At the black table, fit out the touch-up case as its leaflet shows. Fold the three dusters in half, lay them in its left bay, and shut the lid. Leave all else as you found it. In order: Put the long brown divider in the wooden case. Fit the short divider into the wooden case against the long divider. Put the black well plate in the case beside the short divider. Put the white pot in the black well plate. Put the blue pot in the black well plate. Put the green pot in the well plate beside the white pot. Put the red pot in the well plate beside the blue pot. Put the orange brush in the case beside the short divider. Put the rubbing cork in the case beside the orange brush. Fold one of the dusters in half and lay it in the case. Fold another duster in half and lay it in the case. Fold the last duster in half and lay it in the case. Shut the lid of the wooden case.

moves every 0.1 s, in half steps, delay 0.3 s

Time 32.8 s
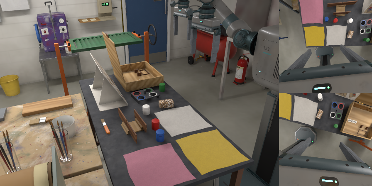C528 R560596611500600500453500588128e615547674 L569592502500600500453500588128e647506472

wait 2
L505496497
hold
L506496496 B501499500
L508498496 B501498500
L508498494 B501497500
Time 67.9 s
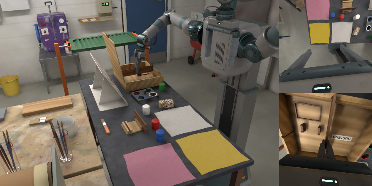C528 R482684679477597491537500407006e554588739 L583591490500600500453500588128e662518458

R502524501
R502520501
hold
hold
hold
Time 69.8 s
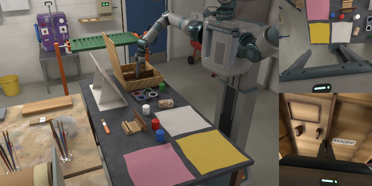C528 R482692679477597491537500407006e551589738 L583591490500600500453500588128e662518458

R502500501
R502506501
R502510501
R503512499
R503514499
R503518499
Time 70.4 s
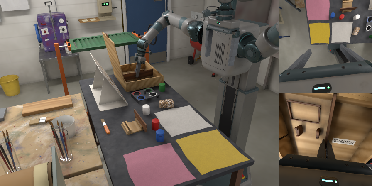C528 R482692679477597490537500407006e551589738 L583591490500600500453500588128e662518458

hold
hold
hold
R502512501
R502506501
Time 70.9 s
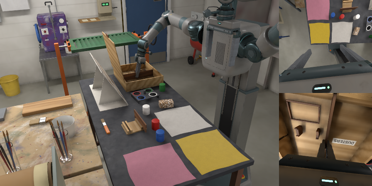C528 R482692679477597491537500407006e551589738 L583592489500600500453500588128e662518458

R502500501
R503496499
R503492499
R503490499
hold
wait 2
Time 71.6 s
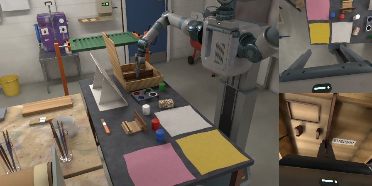C528 R482692679478597491537500407006e551589738 L583591490500600500453500588128e662518458

hold
hold
R502500501
R502502501
R503504499
R503506499500500500517
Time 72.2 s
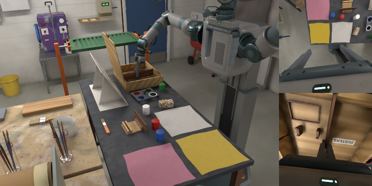C528 R482692679478597491537500407006e551588738 L583591490500600500453500588128e662518458

hold
hold
hold
hold
hold
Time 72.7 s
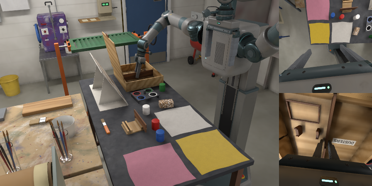C528 R482693678477597491537500407023e551589738 L583591490500600500453500588128e662518458

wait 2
R502490501
R502480501
R503460499
R503442497e521500507
R504428493503498499500
R508424488504496495503
R515428473507488485500
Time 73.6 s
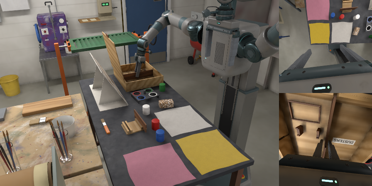C528 R482688679477597491537500407023e553588739 L583591490500600500453500588128e662518458

R521434461511480478504
R525442447513474473500
R528446438515472471500
R532456426512468476500
R534464412509464484504
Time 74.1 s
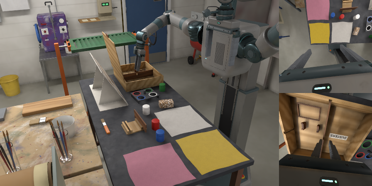C528 R485673673488599495546501411030e549589737 L583591490500600500453500588128e662518458

R537476398504460493500
R536484388503458499500
R537490384500456500500
R536492381500456500505
R534494381501456498500e403530423
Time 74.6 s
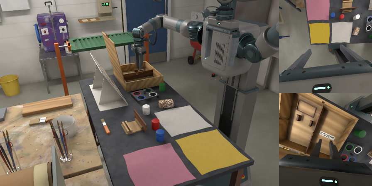C528 R491666656499600500565500424034e532595729 L583591490500600500453500588128e662518458

R530494379500456500500e402526414
R526494380500458500500
R521496381500458500500
R518496380498462499500
R512498378498466499500
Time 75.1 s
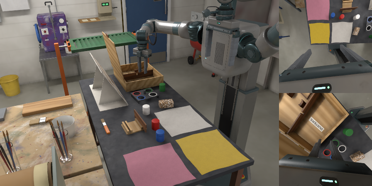C528 R498665631499600500586501449039e512601712 L583591490500600500453500588128e662518458

R506498376498470499500
R502500377500470500500
R500500376500470500500e438512371
R497500377500470500500
R495500379500472500500
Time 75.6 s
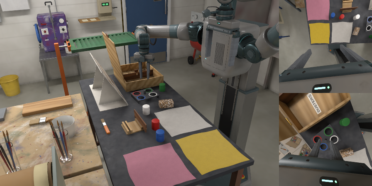C528 R500665602500600500597500476039e494607686 L583591490500600500453500588128e662518458

R493502378499472502500
R493502378497472501500
R493502378497472501500
R493500378497472501500
R493500378499470502500
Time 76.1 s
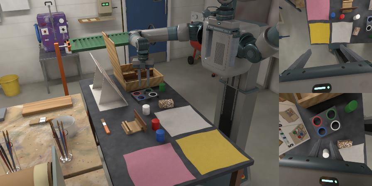C528 R499666576500600501600500497039e485609658 L583591489500600500453500588128e662518458

R493500378499470502500
R493502378497470501500
R492502380497472501500
R492502380497472501500
R492508382497470501500
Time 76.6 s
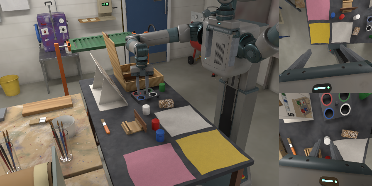C528 R497666549500600501598500519039e483609632 L583592489500600500453500588128e662518458

R492520386497470501500
R491546409497478501500
R492568434
R491578463
R493572481497500501491
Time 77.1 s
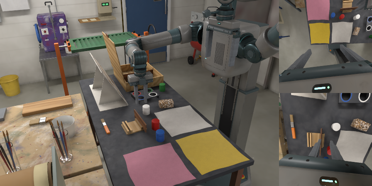C528 R495670524501600500592499539039e487609609 L583592489500600500453500588128e662518458

R496562494
R498556499499500502497
R499544502
R501532503
R501516503
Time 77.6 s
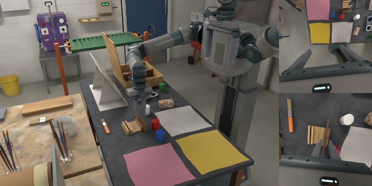C528 R494685519500600500591500541026e490617604 L583591489500600500453500588128e662518458

hold
hold
hold
hold
hold
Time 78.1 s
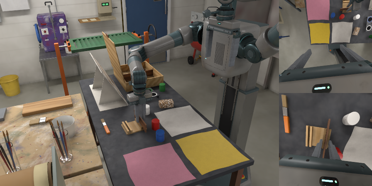C528 R494689519500600500591500541026e491619604 L583592489500600500453500588128e662518458

R499500504
R498500506
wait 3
R501498503500502500474
hold
hold
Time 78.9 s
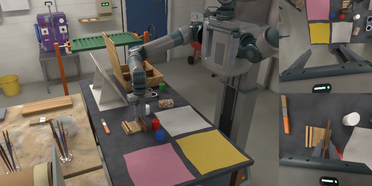C528 R494690519500600500591500541026e490620604 L583592489500600500453500588128e662518458

hold
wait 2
R501488503
R501478503
R501458504
R501444504
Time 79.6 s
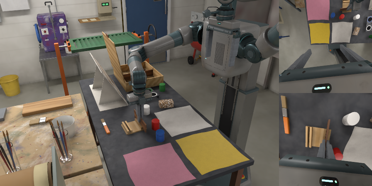C528 R494689519500600500592500540005e490620604 L583592489500600500453500588128e662518458

R502430507
R504422514
R509412530
R511408550
R514424580
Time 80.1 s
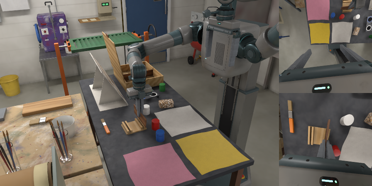C528 R494678520500600500592500540005e489613605 L583592489500600500453500588128e662518458

R516448606
R517474623
R517488629501502498500
R519494630
R519496630
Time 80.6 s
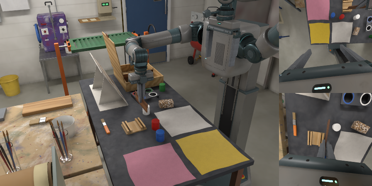C528 R496664536499600499592501540005e484607620 L583592489500600500453500588128e662518458

R519498630
R519498632503502499500
R519498632
R519496630e518492628
R519496630503502499500e524488627
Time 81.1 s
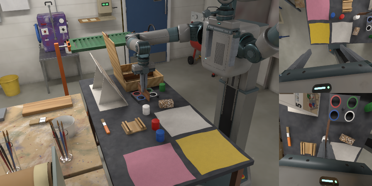C528 R500663563499600499592501539005e483607646 L583591489500600500453500588128e662518458

R517496631
R513496630501502498500
R507496630501502498500
R502498631
R498498630
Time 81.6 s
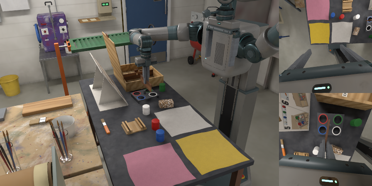C528 R503662591499600499592501538005e489605674 L583592489500600500453500588128e662518458

R493498628
R487496626
R481496626
R474496626
R469496624
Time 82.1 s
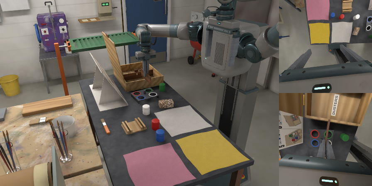C528 R501662621500600499593500537005e504602703 L583591490500600500453500588128e662518458

R465498623502502501500
R463498623
R463498623
R463496623
R463496621
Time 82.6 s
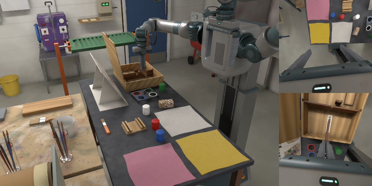C528 R495662645500600499593500537005e525596724 L583591490500600500453500588128e662518458

R461496622
R461498622e561486532
R461496622
R462498620
R463504616
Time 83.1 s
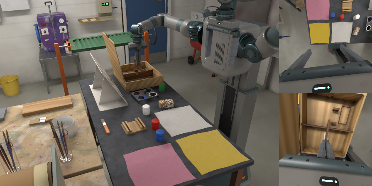C528 R486662671500600500593500537005e543591734 L583591490500600500453500588128e662518458

R466512607
R474524582
R483536553
R491538527
R496532511
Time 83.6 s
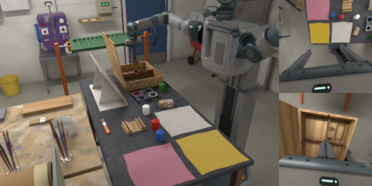C528 R478664695500600499593500537005e551589738 L583591490500600500453500588128e662518458

R501524504
R502516501
R503508499
hold
hold
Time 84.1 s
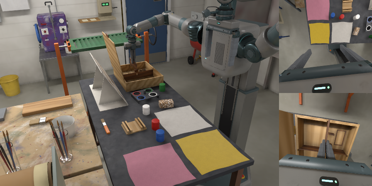C528 R476671699500600500593500537005e550589738 L583591490500600500453500588128e662518458

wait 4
R503496497
hold
hold
hold
R503500497
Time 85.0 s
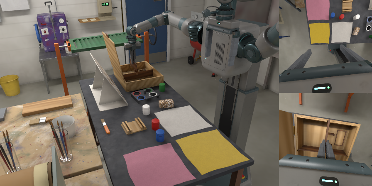C528 R476672698500600500593500537005e550589738 L583591490500600500453500588128e662518458

R503504497
R503506499502500501500
R503506499
R503508499
R503510499
R503514499
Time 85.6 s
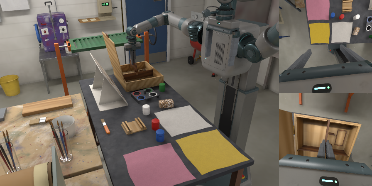C528 R476673698500600501593500537005e550589738 L583591490500600500453500588128e662518458

R503516499
R503516499
R503512499
hold
hold
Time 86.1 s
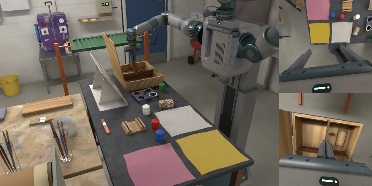C528 R476676698500600501593500537005e549589737 L583591490500600500453500588128e662518458

hold
R500500500
R500502500
R500506500
R502510501
R502512501
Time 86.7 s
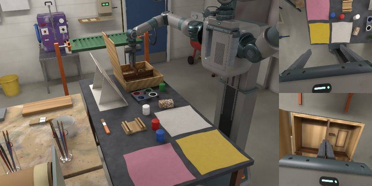C528 R476678698500600501593500537005e548589737 L583591490500600500453500588128e662518458

R502512501
R503512499
R503512499
R503512499
R503510499
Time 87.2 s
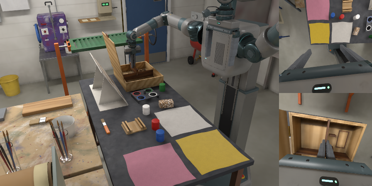C528 R476681698500600501593500536005e548590737 L583591490500600500453500588128e662518458

hold
hold
hold
R503502499
R503506499
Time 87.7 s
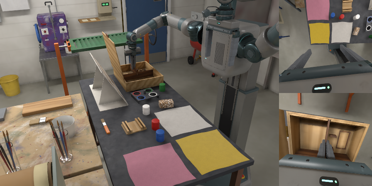C528 R476683698500600501593500536005e547590737 L583591490500600500453500588128e662518458

R503512499
R503514499
R503516499
R502516501
R502514501
R503512499
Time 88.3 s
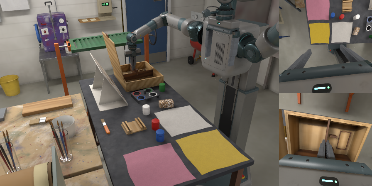C528 R476686698500600501593500537005e546590736 L583591490500600500453500588128e662518458

hold
R503506499
hold
hold
R503502499
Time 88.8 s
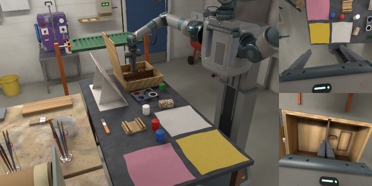C528 R476687698499600501593500536005e546590736 L583591490500600500453500588128e662518458

R503500499500500500513e503506503
hold
R503498499
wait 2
R503496499
hold
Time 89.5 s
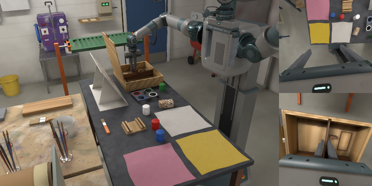C528 R476688698500600501593500536018e546591736 L583591490500600500453500588128e662518458

hold
R503490499
R503478499
R503456499
R503438497499500502504
R509426484500504500500
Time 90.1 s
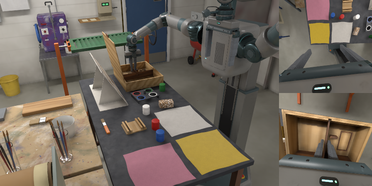C528 R476686698500600501593500536018e546591736 L583591490500600500453500588128e662518458

R519424466498510499507
R529430436498520499500
R536438415498526499503
R539454405498534499500
R536470407499538497500
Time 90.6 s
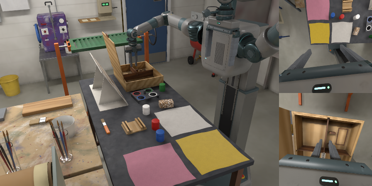C528 R478673693499600500595501532029e549589737 L583591490500600500453500588128e662518458

R533486410499542497500
R531494411498544499503
R531498411498546499500
R531498411498546499500
R529498409498546499500
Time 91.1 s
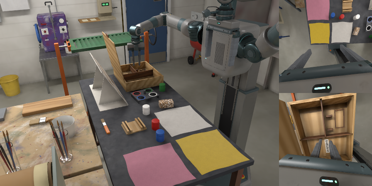C528 R486667672500600500600500501035e543591735 L583591490500600500453500588128e662518458

R530500407500546500503
R529500409500546500500
R529500410500546500500
R526502412498546499500
R526504414498546499500e432520449
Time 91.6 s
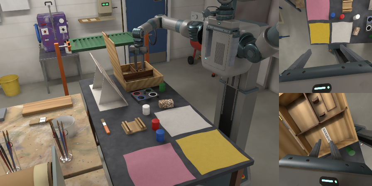C528 R491667652499600500594501467038e532595728 L583591490500600500453500588128e662518458

R525506409498544499500e428518441
R522508404500544500503
R520512397500544500500
R520516391500546500500
R517522388498546499500
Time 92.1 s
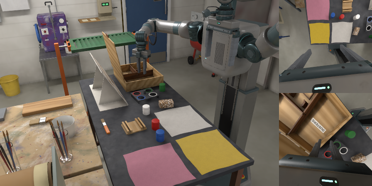C528 R496668633500600500578500438041e517600717 L583591490500600500453500588128e662518458

R514526389498546499500
R511532401498542499500
R510542415500538500500
R508558442500526500500e469536440
R507570466499514502496
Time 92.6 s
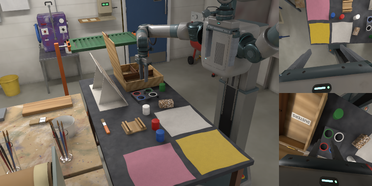C528 R499673612500600500556500417041e500607697 L583591490500600500453500588128e662518458

R504568489
R503558499497500501497
R502542501
R502532501
hold
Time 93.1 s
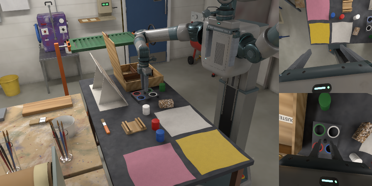C528 R500687604500600500546500411034e497615689 L583591490500600500453500588128e662518458

R502508501
hold
hold
hold
hold
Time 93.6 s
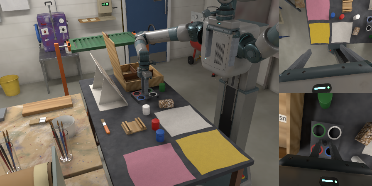C528 R500691604500600499546500411034e497617689 L583591489500600500453500588128e662518458

hold
R500498500
hold
hold
hold
R502498501500500500466
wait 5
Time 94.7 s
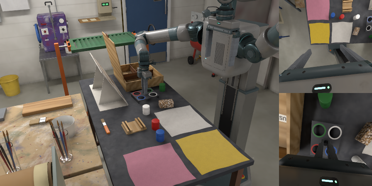C528 R499691604500600499546500411015e497617689 L583591490500600500453500588128e662518458

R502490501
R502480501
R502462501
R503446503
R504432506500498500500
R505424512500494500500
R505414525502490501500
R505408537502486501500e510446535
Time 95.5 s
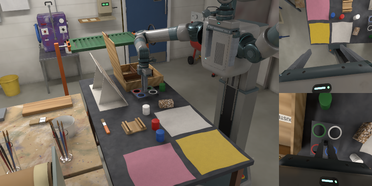C528 R500683604500600499546499411015e497613690 L583591490500600500453500588128e662518458

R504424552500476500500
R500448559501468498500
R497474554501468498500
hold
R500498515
